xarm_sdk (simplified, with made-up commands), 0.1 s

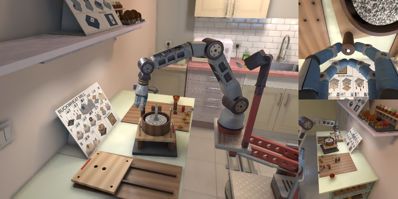R 867 286 189, 13 -1 -99, 0 100 -1, 19, tips 18 -17 147, 18 18 147, -18 6 143, -18 -8 143. Base. Camera 554 1312 746, 22 -88 -43, -97 -25 1
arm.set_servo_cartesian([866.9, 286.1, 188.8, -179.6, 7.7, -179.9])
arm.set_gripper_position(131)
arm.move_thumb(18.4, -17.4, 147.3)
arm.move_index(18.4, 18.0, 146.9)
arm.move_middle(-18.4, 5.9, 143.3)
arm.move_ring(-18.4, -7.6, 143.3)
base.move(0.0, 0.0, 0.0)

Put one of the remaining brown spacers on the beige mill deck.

arm.set_servo_cartesian([866.9, 286.1, 166.8, -179.7, 7.7, -179.9])
arm.set_gripper_position(33)
arm.move_thumb(18.4, -7.6, 144.0)
arm.move_index(18.4, 3.3, 142.0)
arm.move_middle(-18.4, 3.2, 142.5)
arm.move_ring(-18.4, -5.9, 142.7)
base.move(0.0, 0.1, 0.0)
